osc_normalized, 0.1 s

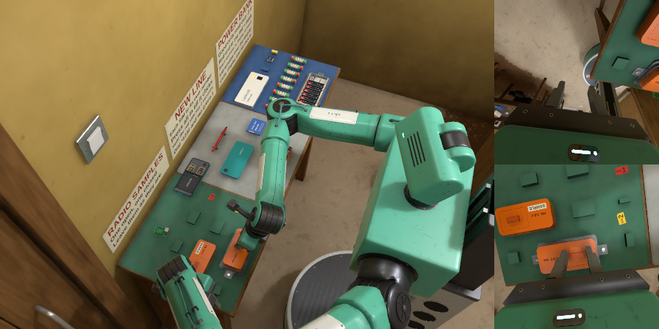R 459 123 43, 37 0 -93, 0 -100 0, 36. L 439 368 81, -38 4 -92, 0 -100 -4, 46. Base. Camera 232 625 1240, 22 -52 -82, -92 -39 0

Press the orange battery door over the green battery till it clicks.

[0.000, 0.000, 0.000, 0.000, 0.000, 0.000, 0.24, 0.000, 0.000, 0.000, 0.000, 0.000, 0.000, 0.16, 0.000, 0.000, 0.000]
